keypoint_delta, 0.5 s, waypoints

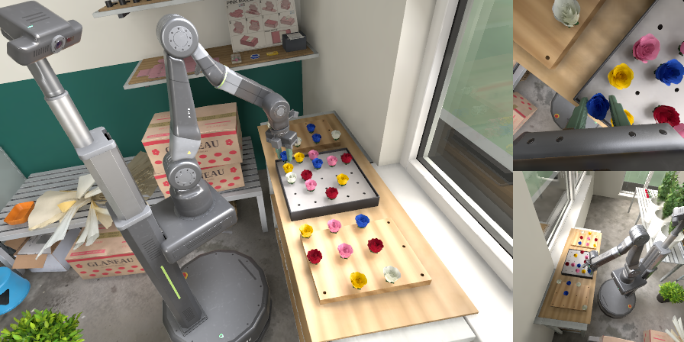R 28 665 912, 7 99 9, 79 -1 -61, 35. Base. Camera 751, -8 62 78, 99 12 0

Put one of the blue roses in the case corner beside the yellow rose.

R499518499488501511515500490 B500500500
